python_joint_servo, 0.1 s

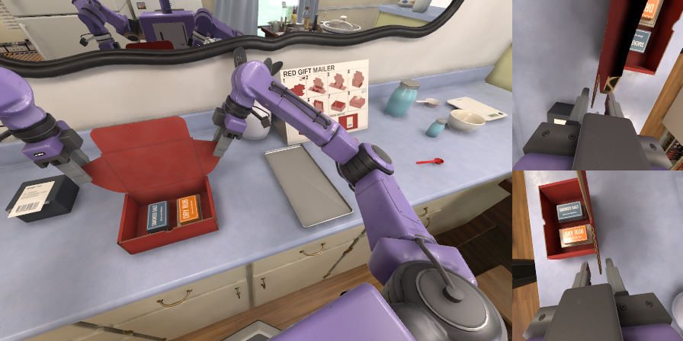R joints 79 37 124 86 -48 -112 0, 574 -115 183, 8 49 -87, 99 -12 2, 30. L joints 131 23 41 65 -11 -98 -45, 612 219 190, 1 -7 -100, -99 12 -2, 32. Torso joints 753. Base. Camera 124 -32 554, 63 -29 -72, -42 -91 0
right.servo_j([1.385, 0.654, 2.156, 1.493, -0.829, -1.947, -0.001])
right.gripper.move(0.030)
left.servo_j([2.281, 0.409, 0.723, 1.140, -0.195, -1.703, -0.784])
left.gripper.move(0.032)
torso.move(0.753)
base.move(0.000, 0.000, 0.000)

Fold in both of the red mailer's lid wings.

right.servo_j([1.373, 0.652, 2.166, 1.496, -0.839, -1.940, -0.006])
left.servo_j([2.276, 0.410, 0.722, 1.142, -0.199, -1.697, -0.787])
